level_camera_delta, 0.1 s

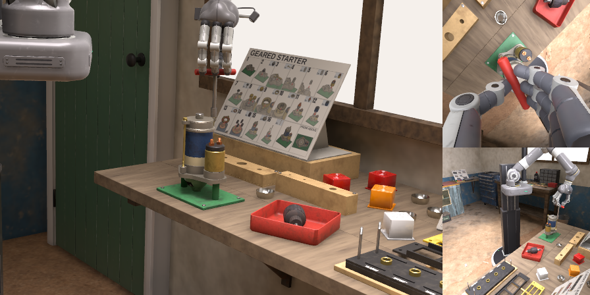R -1 246 1902, -2 97 -25, -12 -25 -96, 12, tips 0 -19 176, 30 4 174, 0 16 179, -30 30 181. Base. Camera 1382, 1 23 97, 100 -5 0

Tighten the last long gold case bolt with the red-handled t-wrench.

R500501500500506500488t500527487i500501500m500484494r500467487 B500500500
